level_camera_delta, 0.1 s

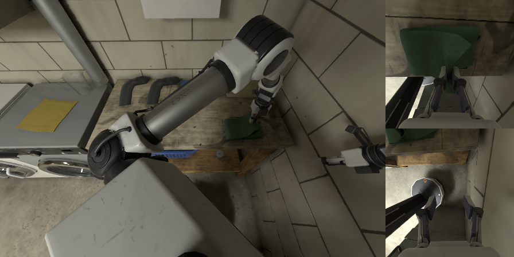R 506 506 168, -18 97 19, 98 18 4, 60. L 327 580 425, 6 100 -3, 100 -6 1, 11. Camera 1550, 0 84 54, 100 0 0

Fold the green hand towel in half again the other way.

R500500501500500500500 L474471501495501480495
